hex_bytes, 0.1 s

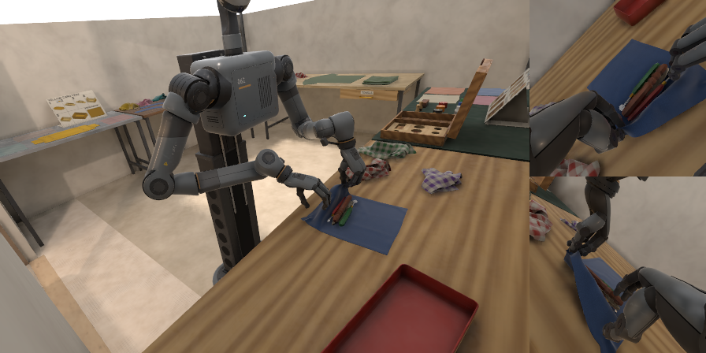R 120 521 749, 29 95 -11, 88 -31 -35, 52, tips 17 12 124, 27 80 125, 6 81 124, -16 81 121. L 245 516 856, -24 94 25, -64 -34 69, 0, tips 17 -43 121, 24 -57 124, 6 -56 124, -13 -51 121. Base. Camera 1379, -5 47 88, 99 11 0

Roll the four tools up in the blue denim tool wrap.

7A97DE81E8B67F8832756800800800800800800800800800800800800800800800800800800FFF800800800800800800800800800800800800800800800
